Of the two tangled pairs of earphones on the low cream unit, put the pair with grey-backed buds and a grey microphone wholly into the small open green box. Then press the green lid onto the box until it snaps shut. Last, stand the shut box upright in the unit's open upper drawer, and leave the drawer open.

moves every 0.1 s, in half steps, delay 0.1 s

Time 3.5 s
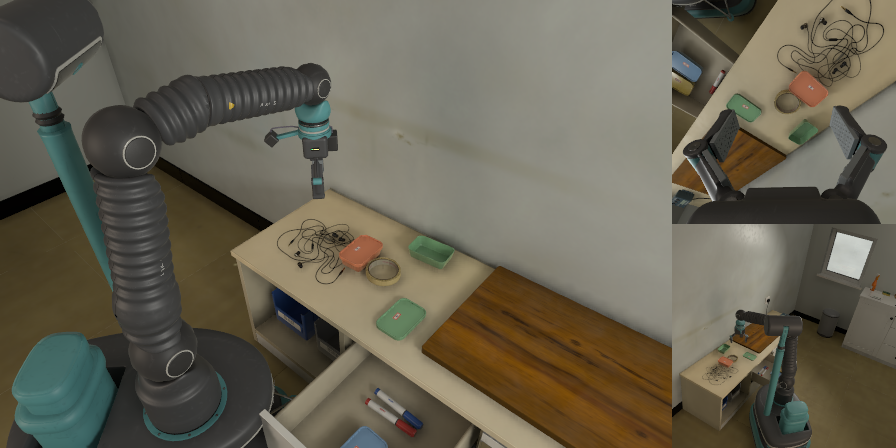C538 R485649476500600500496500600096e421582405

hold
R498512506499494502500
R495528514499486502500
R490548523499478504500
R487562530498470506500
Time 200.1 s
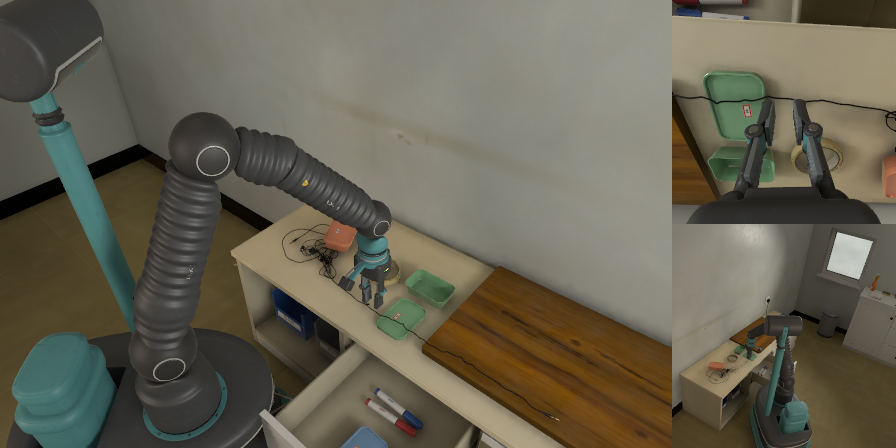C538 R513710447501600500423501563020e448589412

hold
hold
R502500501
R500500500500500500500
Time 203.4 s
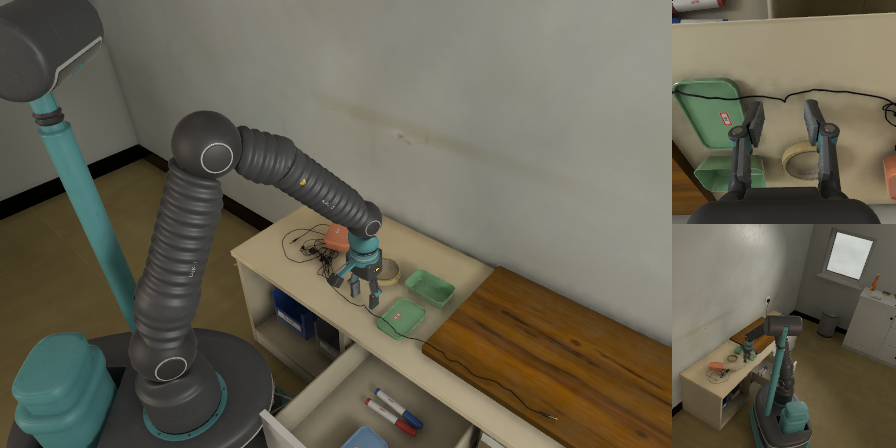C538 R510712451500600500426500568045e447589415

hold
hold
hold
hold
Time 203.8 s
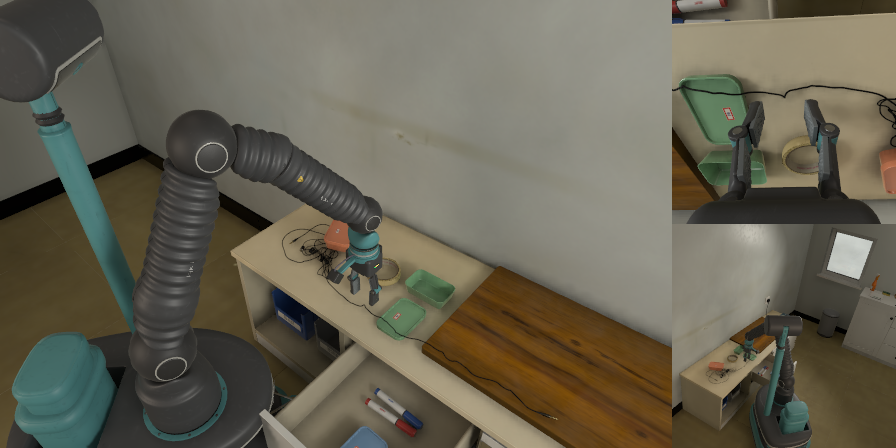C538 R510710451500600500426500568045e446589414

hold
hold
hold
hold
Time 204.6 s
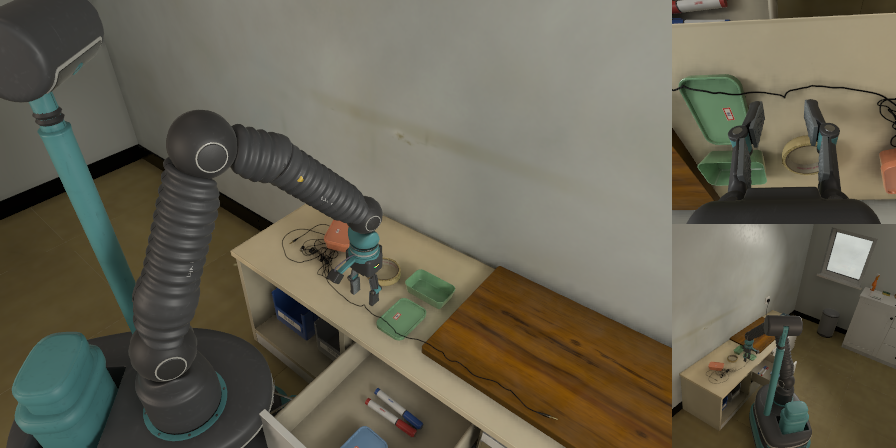C538 R510710451500600500426500568045e446589414

hold
hold
hold
hold
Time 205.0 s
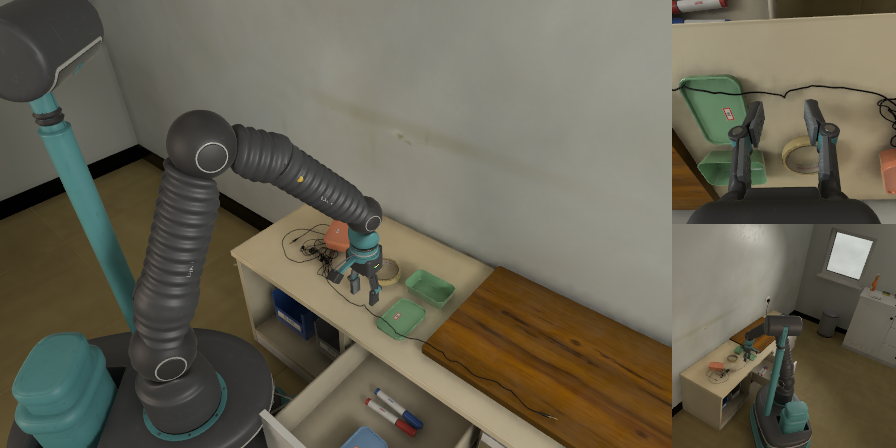C538 R510710451500600500426500568045e446589414

hold
hold
hold
R482496517500500500540
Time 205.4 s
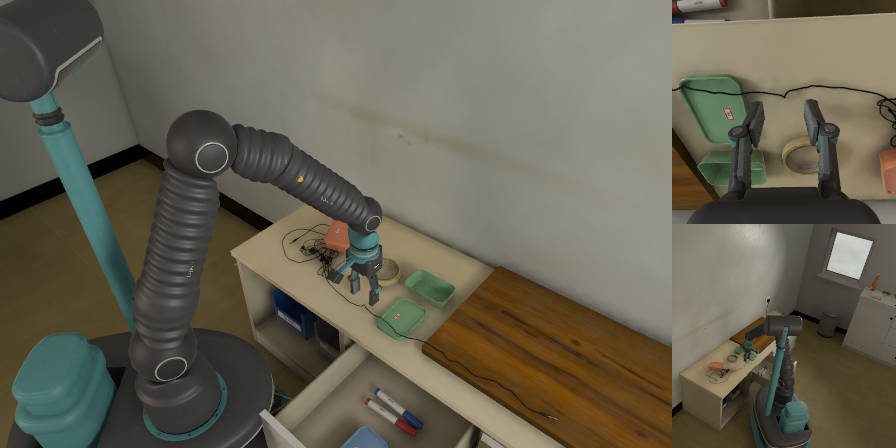C538 R510710451500600500426500568045e446589414

R462494536500500500540
R446492554500500500540
R437492565500500500540
R433492574499500502540
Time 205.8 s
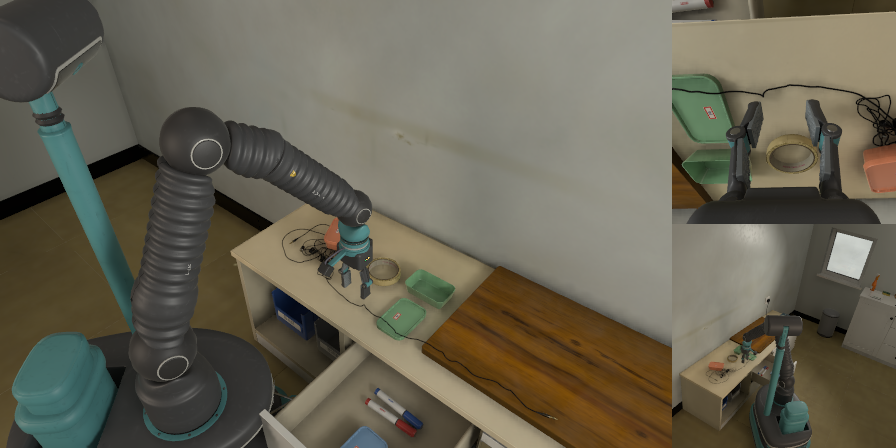C538 R503709457500600500426500568054e443588416

R435496578496500505525
R441504583493500510500
R447512585487500513500
R450514585486500515500
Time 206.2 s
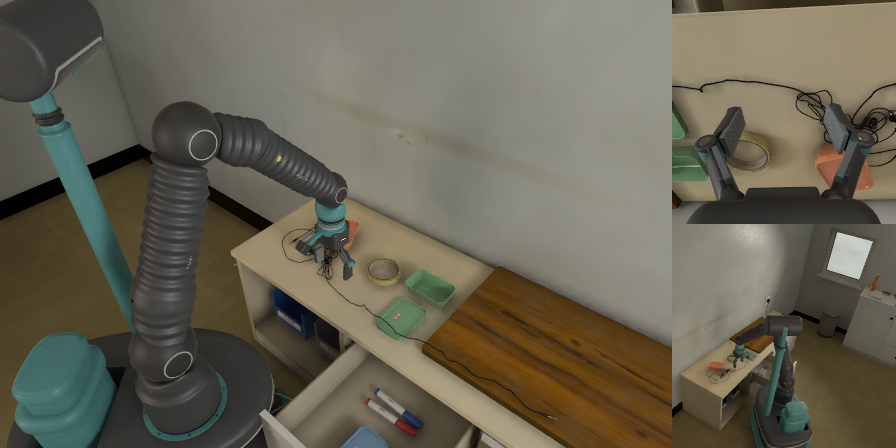C538 R490708474498600496426501568089e439589423

R453514580486500515500
R463512568490500513500
R475510549493500510500
R486504525
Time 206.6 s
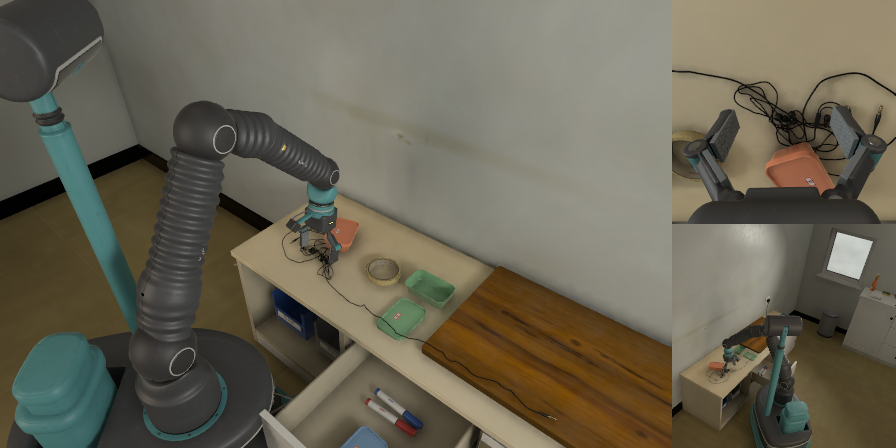C538 R480711490488598486426501568096e442595436

hold
hold
hold
hold
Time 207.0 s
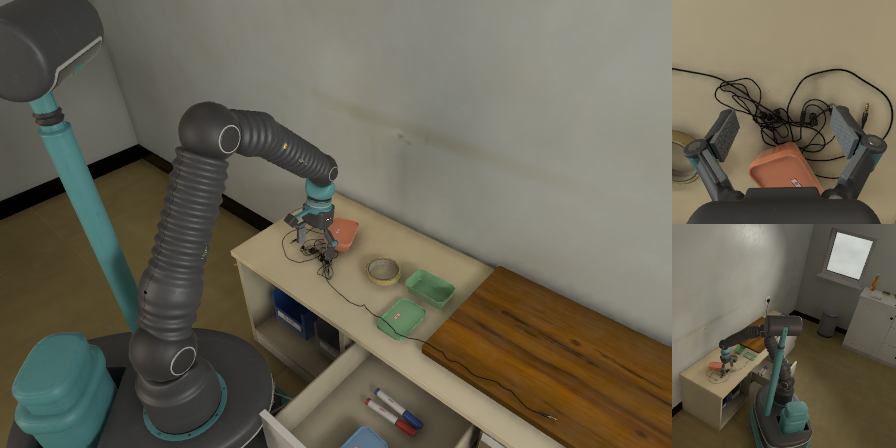C538 R478712493486598485426500568096e443596439

R472498504
R445498506
R435496506
R444496505
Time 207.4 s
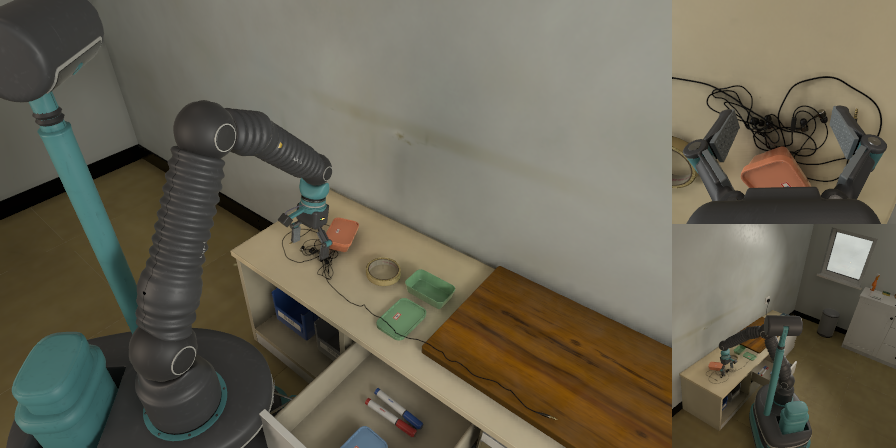C538 R473712494486598485426500568096e440595439

R465498503
hold
hold
hold
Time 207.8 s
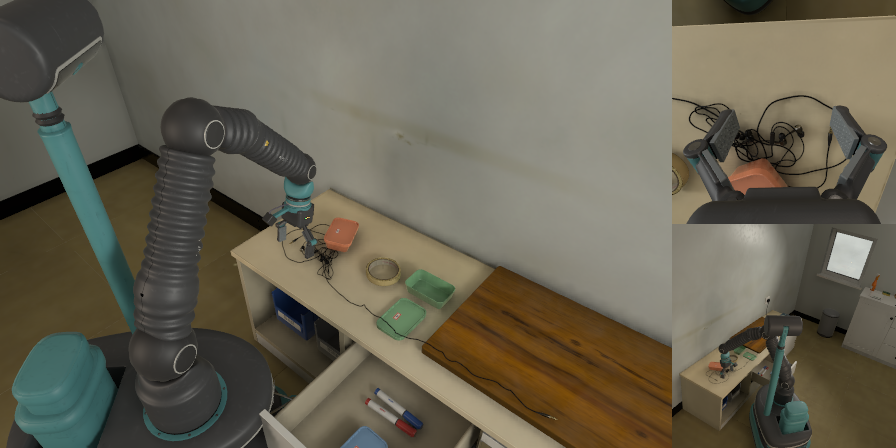C538 R465711495486598485426500568096e436594438

R506500499500508500500
R510500497501518498500
R515498494501528496500
R518498493502532494500
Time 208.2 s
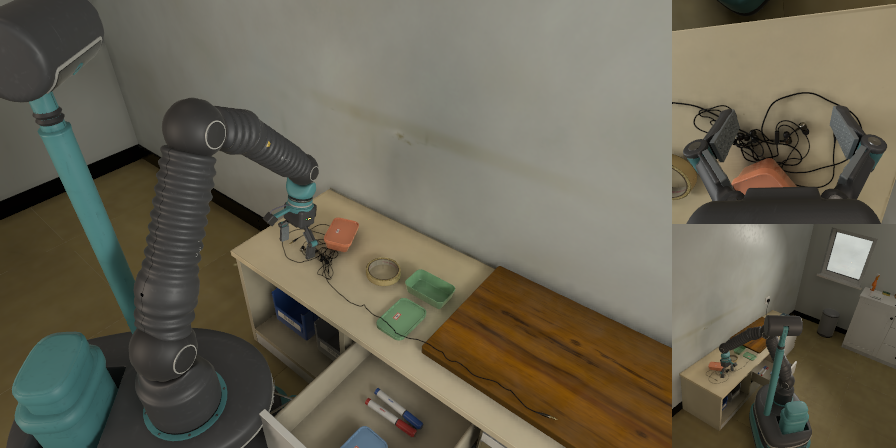C538 R466711494486598487432500574096e437594438

R519498495502536494500
R519498495502536494500
R520498493503536492500
R520498493503536492500
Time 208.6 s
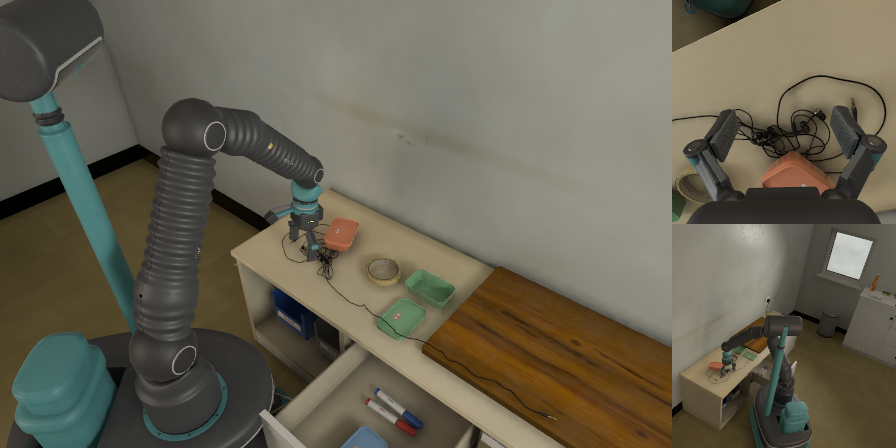C538 R470711493487599491454502589096e437593435

R520498493502536494500
R519498495502534494500
R519500495503534492500
R519500495503536492500
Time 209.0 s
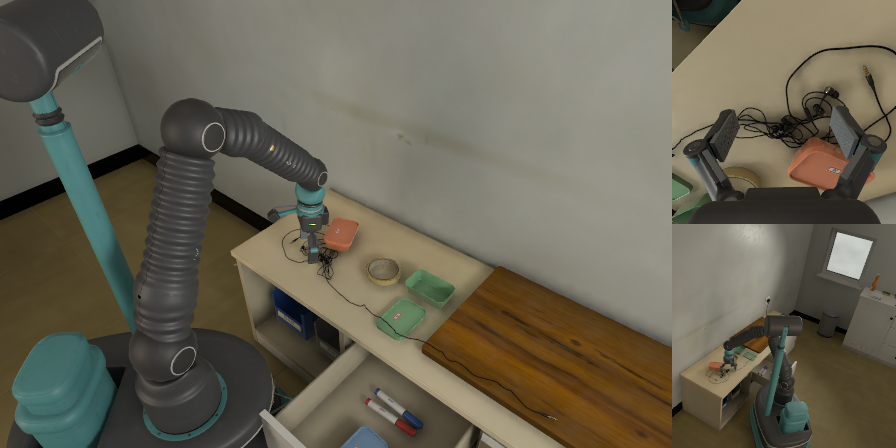C538 R475711492491599496478502598096e438592433

R520502493502536494500
R519502492502536494500
R522504491500534493500
R525504491499534492500
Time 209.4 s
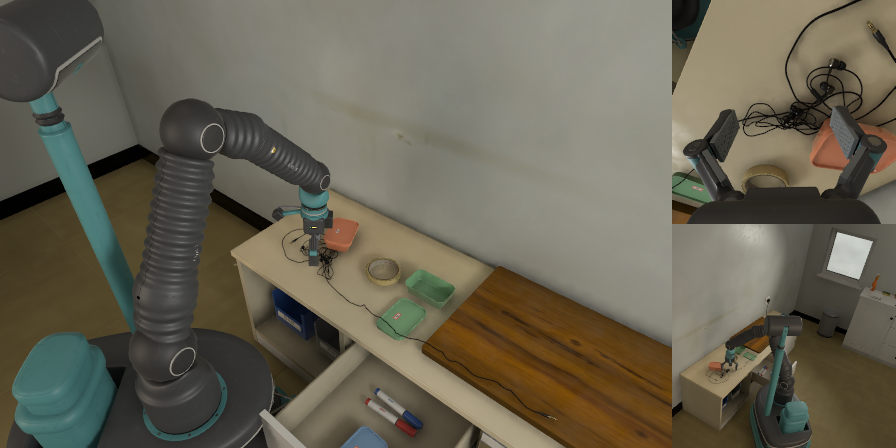C538 R479711490495600500505500600096e438591431

R529508489498536493500
R527510488498536493500
R527512488496534492500
R524512488496534492500
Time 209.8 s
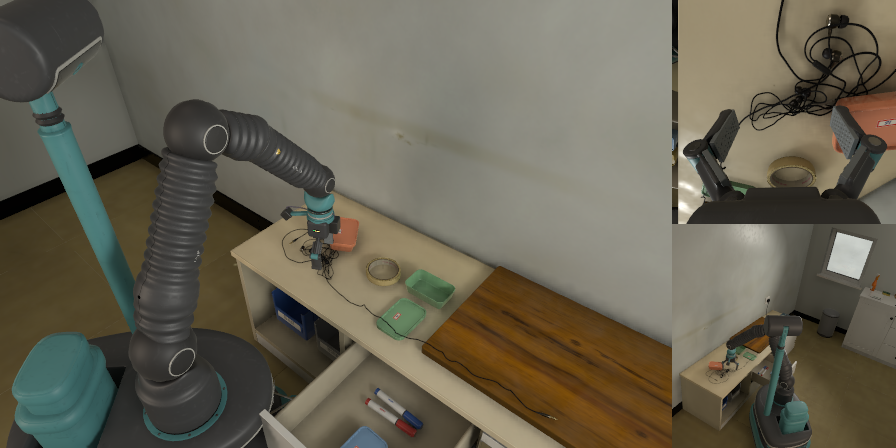C538 R484713488500600499530501595096e440592431

R527512488496536492500
R527512488496536492500
R524512488496534492500
R523512490498532493500
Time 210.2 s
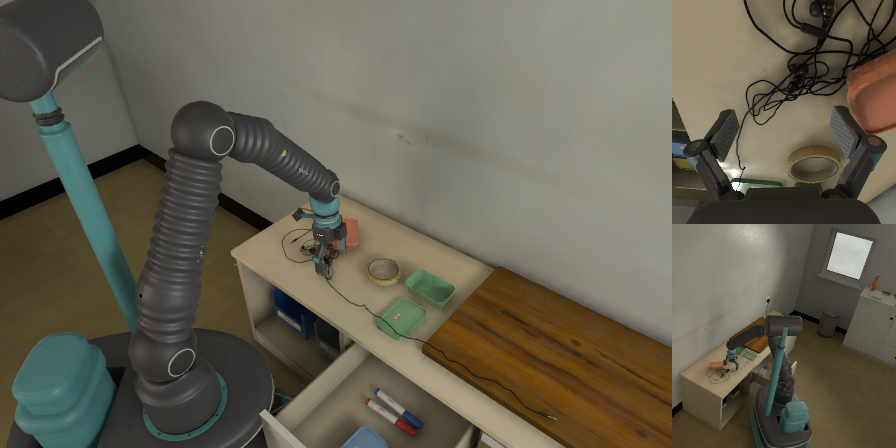C538 R490716486505600495554501584096e442593432

R519508492498526493500
R513506493499518494500
R508502496500510497500
hold
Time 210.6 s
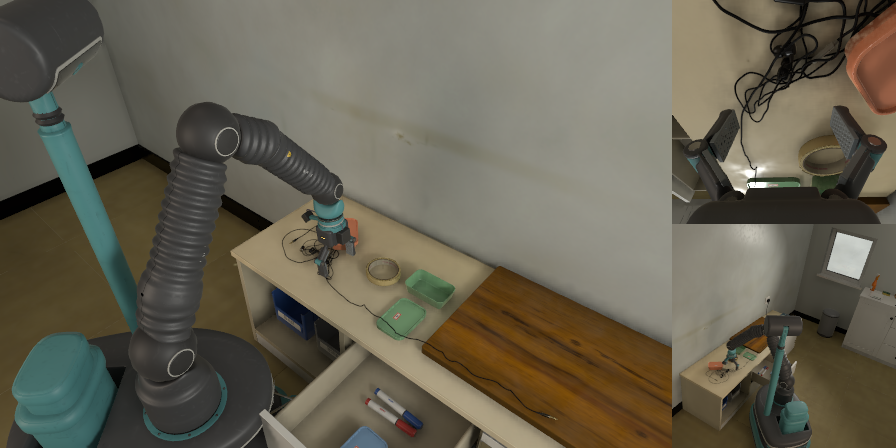C538 R494717484508599493567500574096e444594433

R500500500
hold
R497498498
R483492489
R465488483
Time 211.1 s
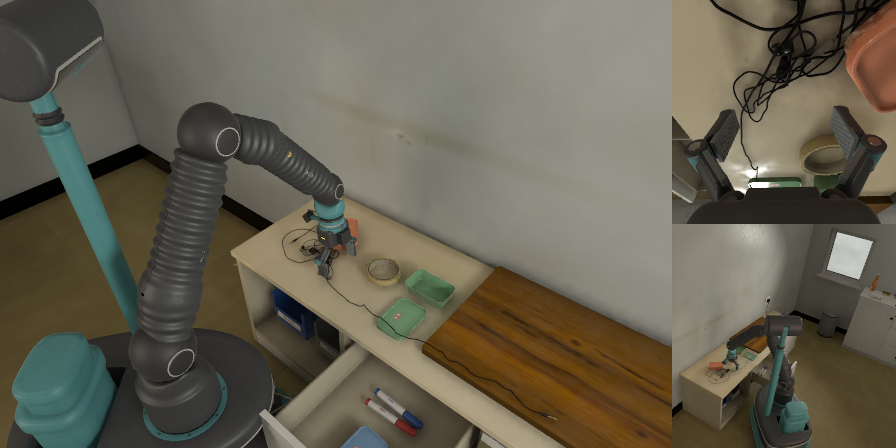C538 R494717484508599493568500573096e444594433

R450486489
R444490505500500503500
R446494521504500505500
R450498532504500505500
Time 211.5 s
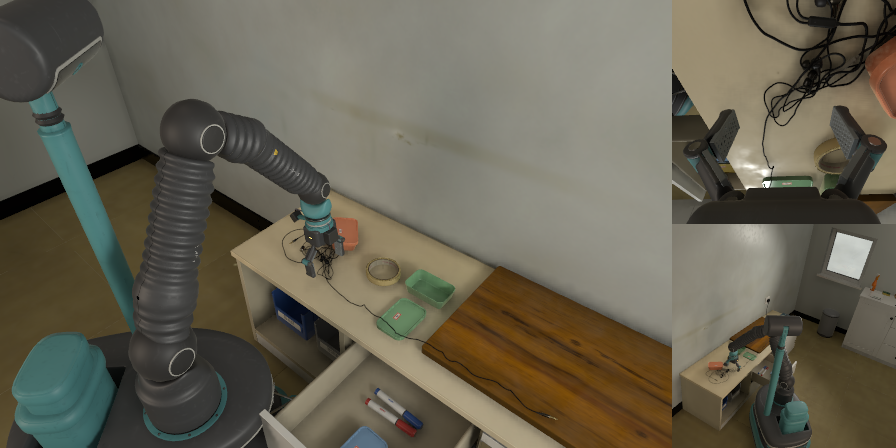C538 R484715482507600493568500574096e438591430

R457498533505500504500
R464500528
R479500517502500504500
hold
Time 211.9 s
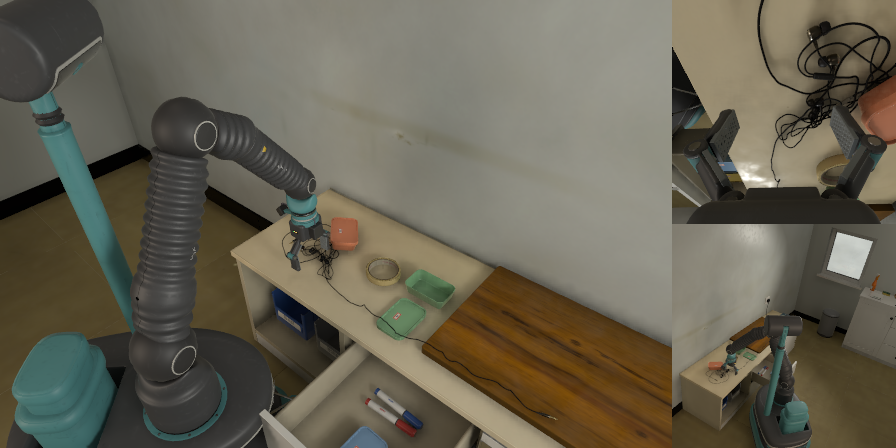C538 R475715489505600496568499573096e435590431

hold
hold
R495488516502492501460
R492478537503484502460
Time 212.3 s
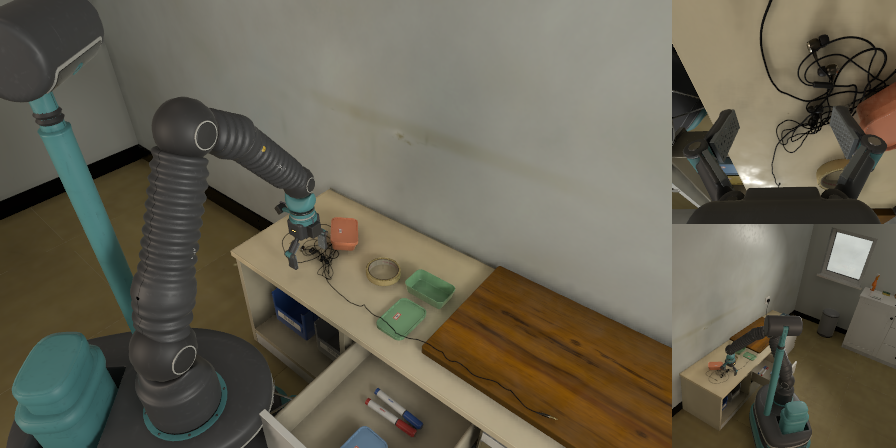C538 R474715489503600496568500574096e435591432

R493470555504476505460
R498470564505470506500
R511480571504468505500
R524492571502468501460
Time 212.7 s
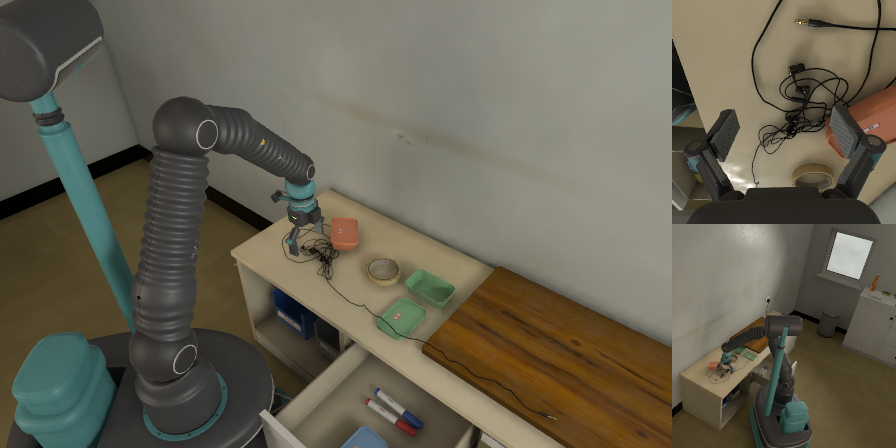C538 R473709500501600499555500584093e435592434

R534504567502468501460
R536510558502470501460
R530528536500482500473
R521542516501494498500
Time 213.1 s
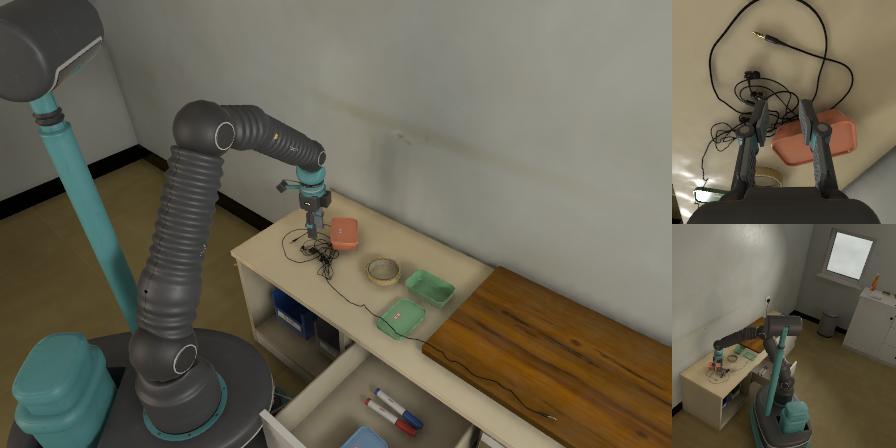C538 R479709514499600500534501594027e440598444

R510546503
R503538500
R500520500
hold
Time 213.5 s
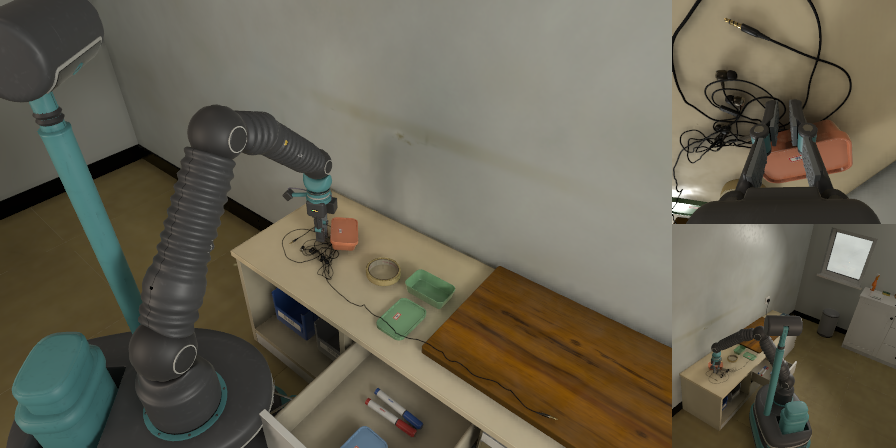C538 R482718516500600500532500595012e443602449

hold
R501502498500500500488
hold
hold
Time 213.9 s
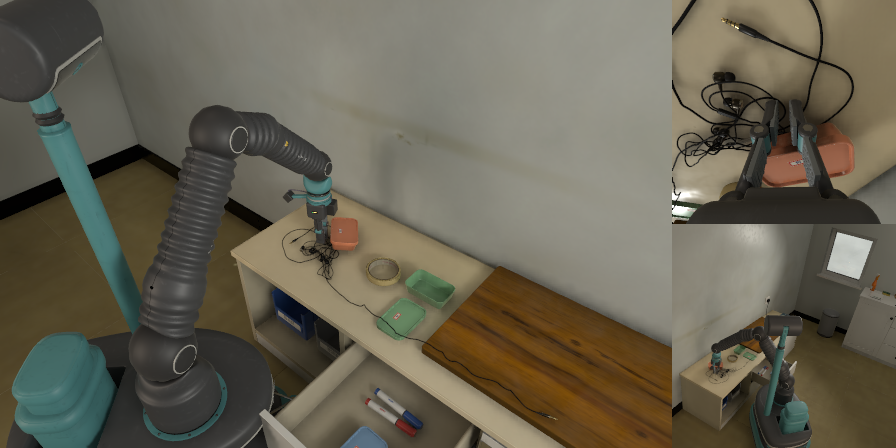C538 R482718516500600500532500595012e443602449

R498502499
hold
hold
hold
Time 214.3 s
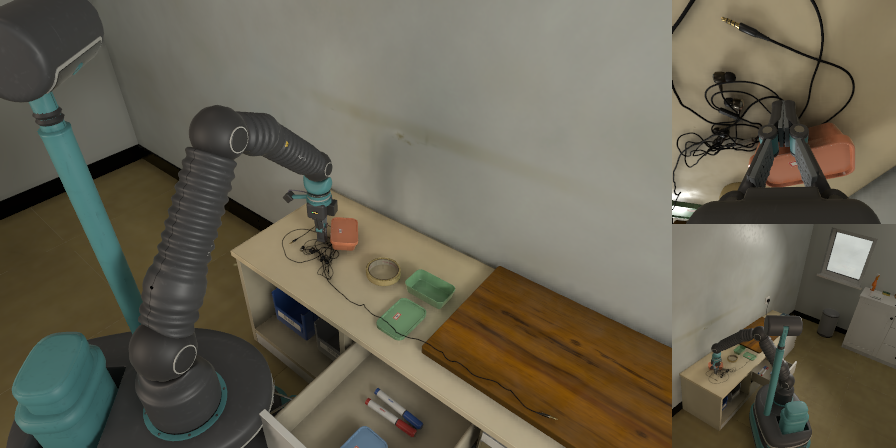C538 R482719516500600500532500595000e443602449

hold
R499490504
R499480512500496500500
R497482518500488500500
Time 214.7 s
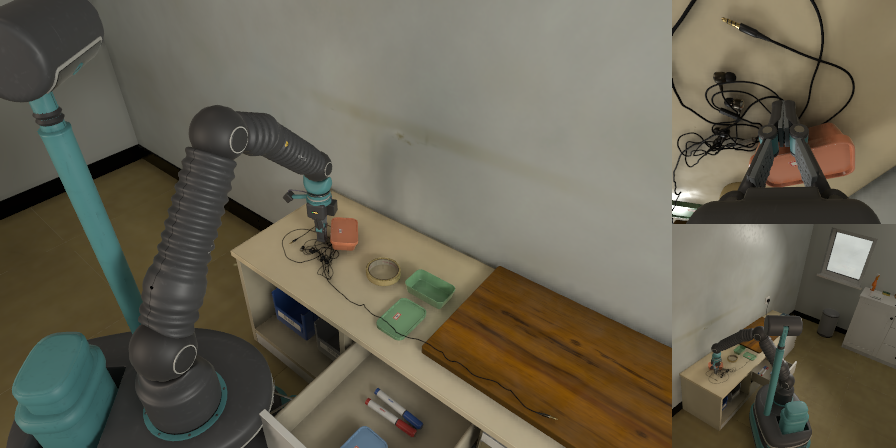C538 R482718516500600500532500595000e443602449

R497490520500482500500
R498496519500484500500
R499496514500486500500
R498498509
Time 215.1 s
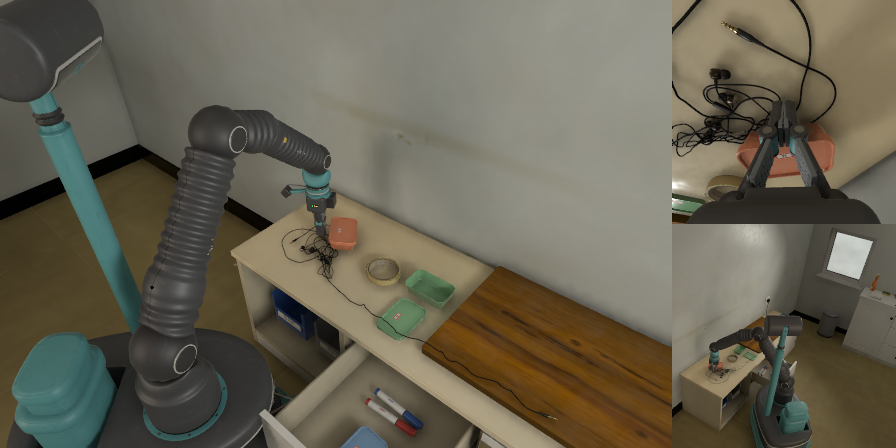C538 R481715520500600500522500598000e443603450

hold
hold
hold
hold
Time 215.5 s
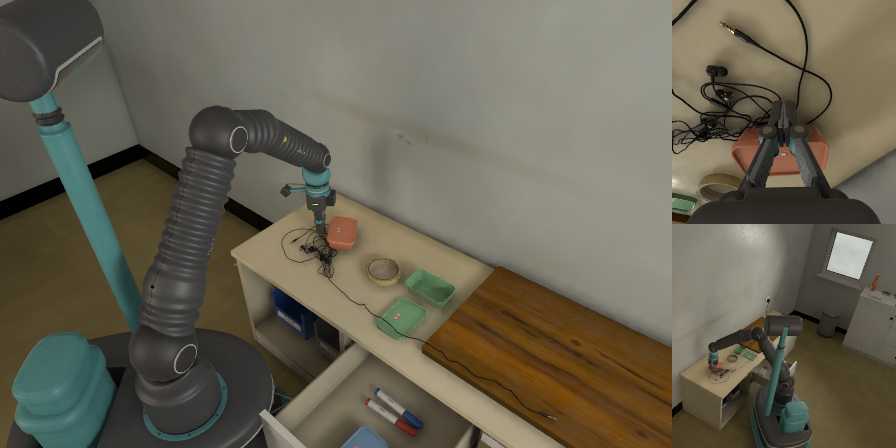C538 R481715521500600500519500598000e443603451

hold
R499498492500506500500
R499498482500514500500
R499498474500522500500
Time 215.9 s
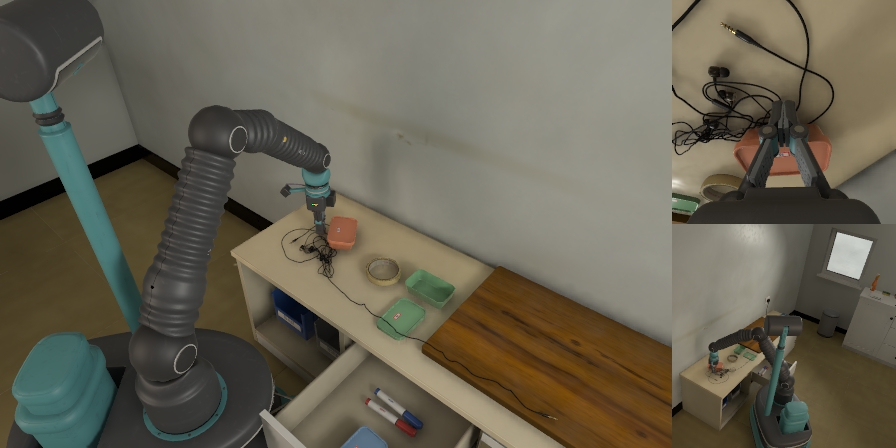C538 R481715520500600500521500598000e443603450

R501500473500524500500
R499502474500520500500
R500502477500516500500
R500506477
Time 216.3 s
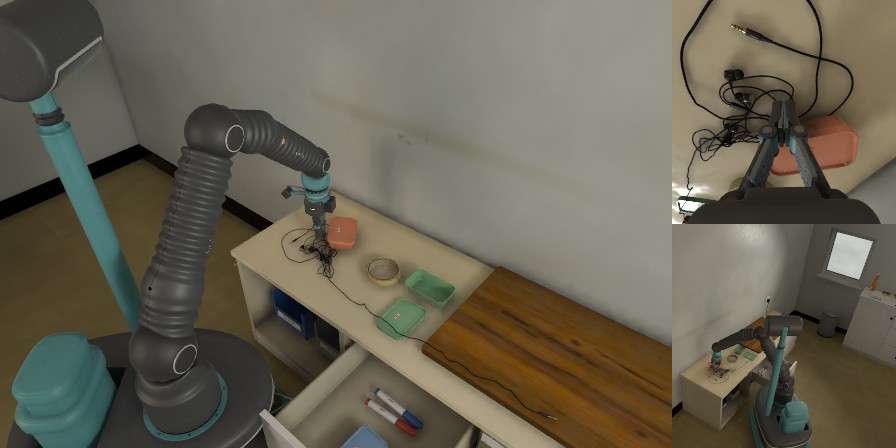C538 R481715515500600500536500593000e442601447

R499510479500502500526
R498510486
hold
hold
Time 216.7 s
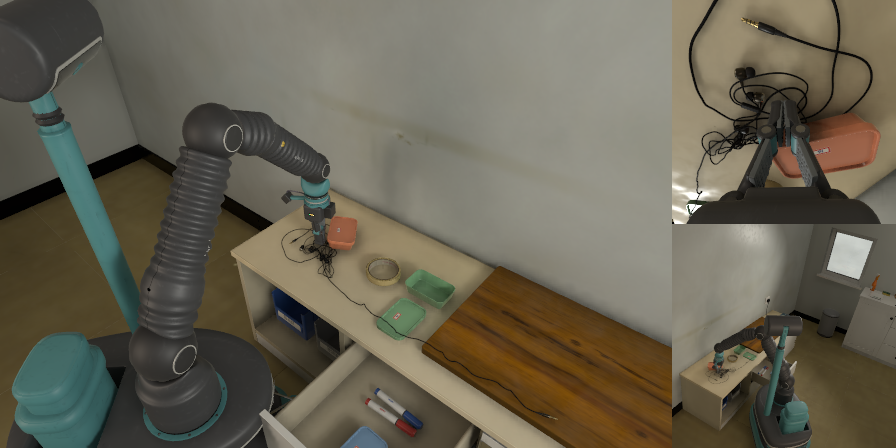C538 R481717511500600500538500592006e442599445

hold
hold
R500496500
R499482502
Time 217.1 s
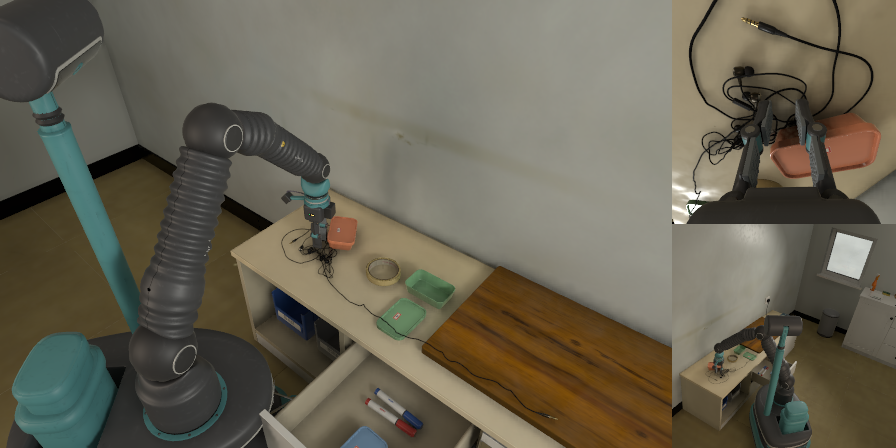C538 R481717511500600500538500592026e442599445

R498466503500502500534
R498460506500504500500
R498462509500508500500
R497470510500512500500
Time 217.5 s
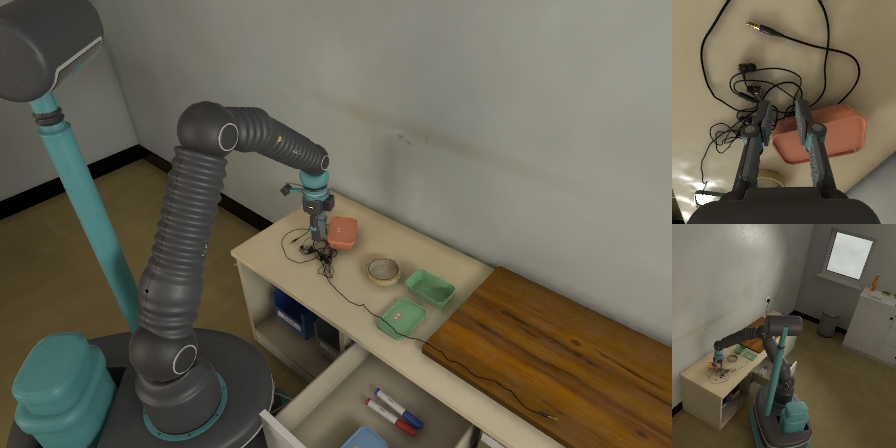C538 R480710512500600500540500592027e440598443

R495478509500512500500
R498488506500508500500
hold
R500498500
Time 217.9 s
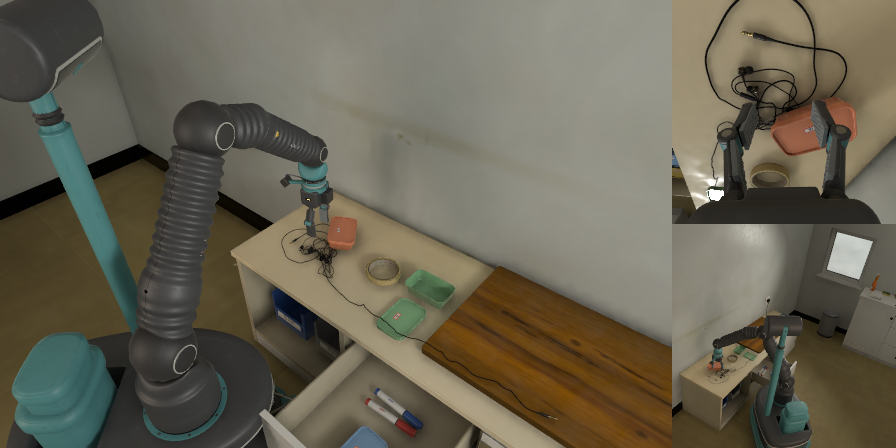C538 R480706514500600500546500589060e439597443

hold
R500500500500498500460
R497502500500490500460
R496502502500480500460
R493500502500470500500
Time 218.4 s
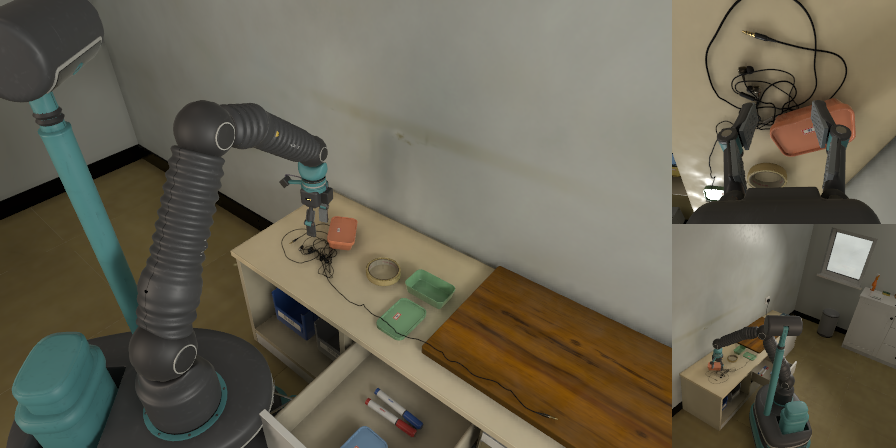C538 R479707514500600500542500591060e439597443

R493500502500466500500
R493500502500462500463
R493502502500462500500
R490502503500462500500
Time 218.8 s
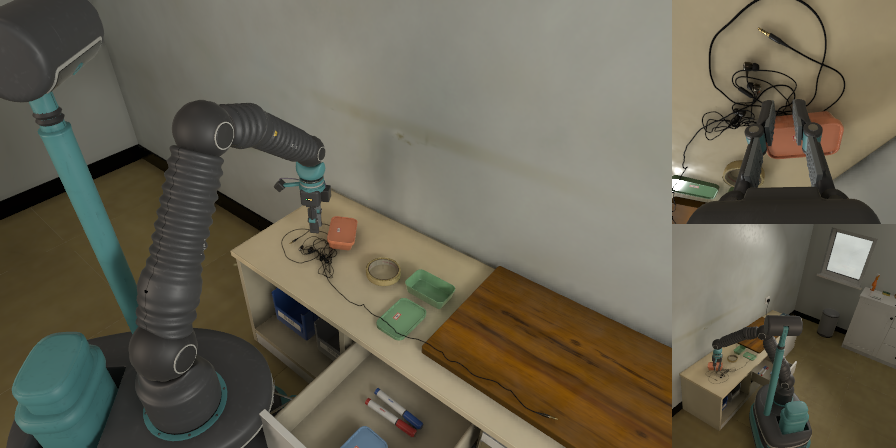C538 R478707514500600500518500598020e439597443

R490502503502462501500
R492500504502460501500
R493500502500460500500
R492500504500462500500
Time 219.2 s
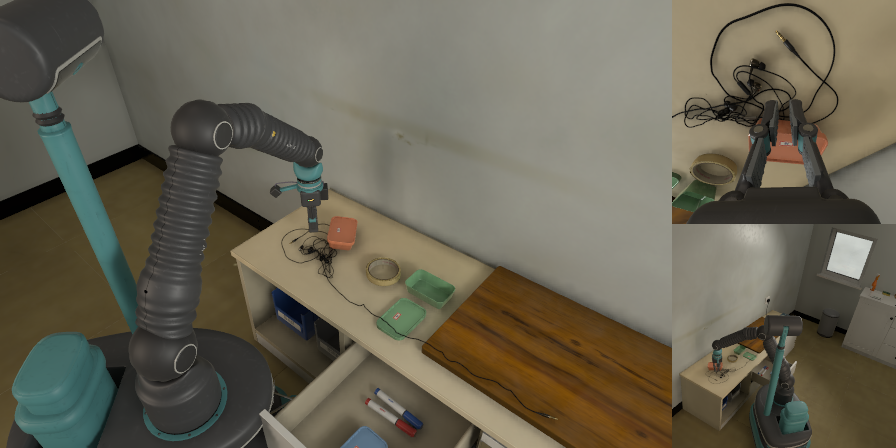C538 R476707515500600500489500599012e438597443

R492502504500462500500
R493502502500462500500
R494504501500462500500
R493506502500462500500
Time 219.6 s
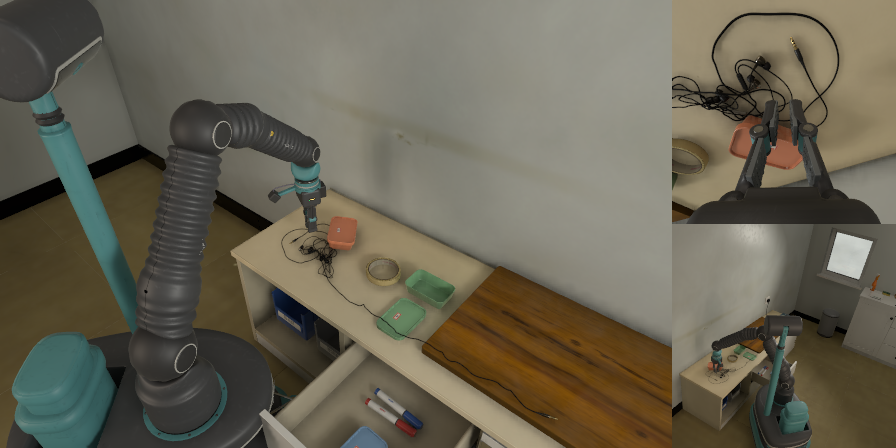C538 R475708516500600500462500592012e437597444

R492508504500462500500
R493514502500462500500
R493520502500462500500
R493524502500468500500
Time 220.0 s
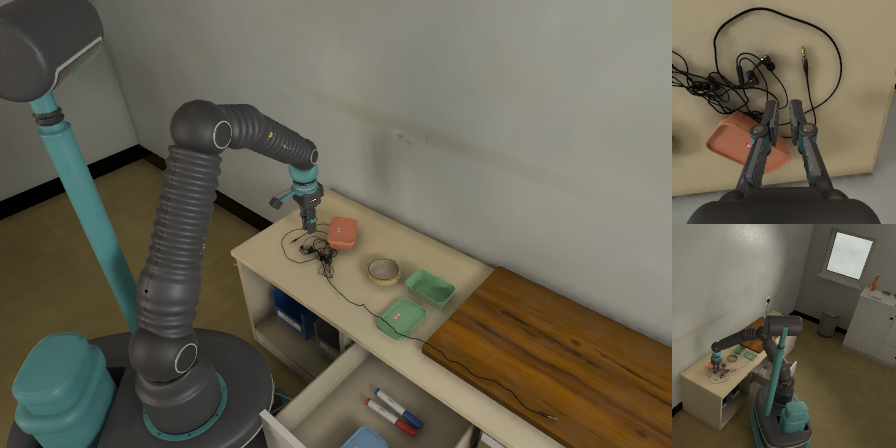C538 R473710516500600500438500578012e437597445

R496524502500474500500
R499530502
R500534500500496500500
R498524499
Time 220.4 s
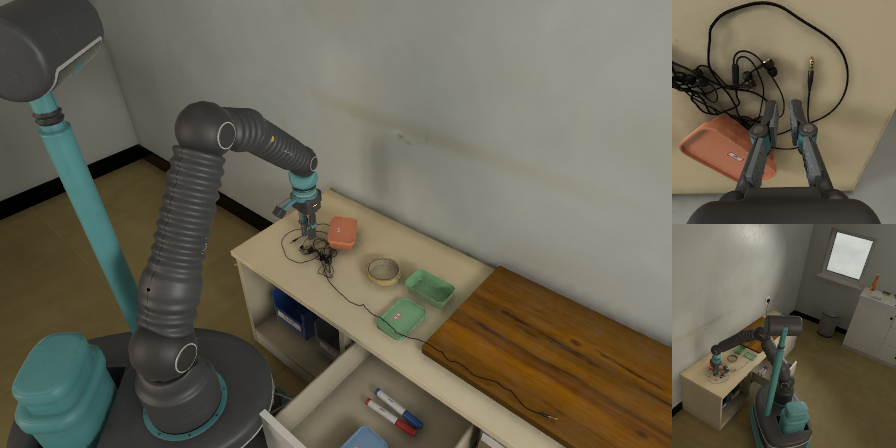C538 R473716517500600500427500568012e438599447

hold
R500500500
R502500501500500500488
hold
hold
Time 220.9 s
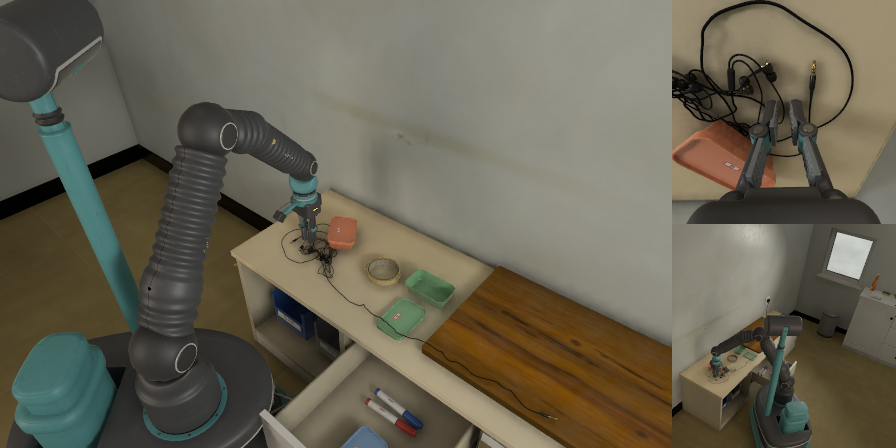C538 R473718517500600500426500568012e439600449

hold
hold
hold
hold
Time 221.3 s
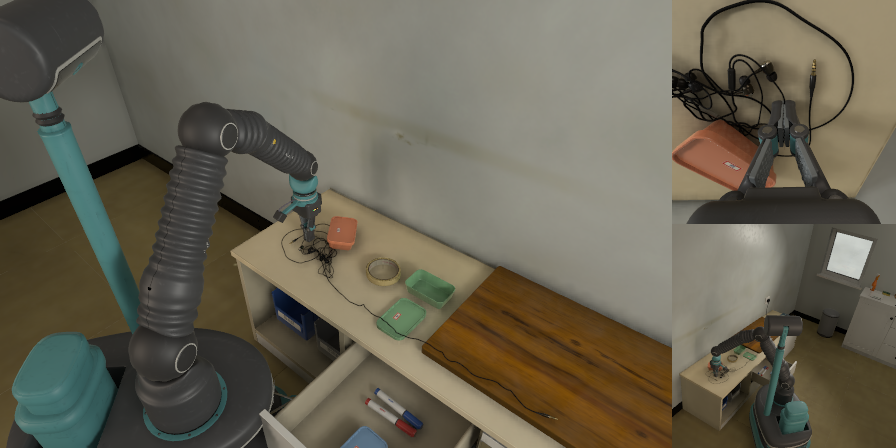C538 R473718517500600500426500568000e439600449

hold
hold
hold
hold
hold
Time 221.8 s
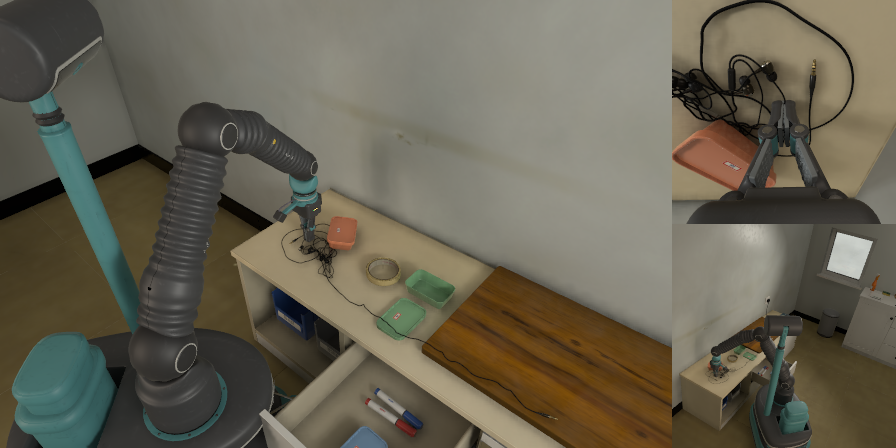C538 R473718517500600500426500568000e439600449

hold
hold
hold
hold
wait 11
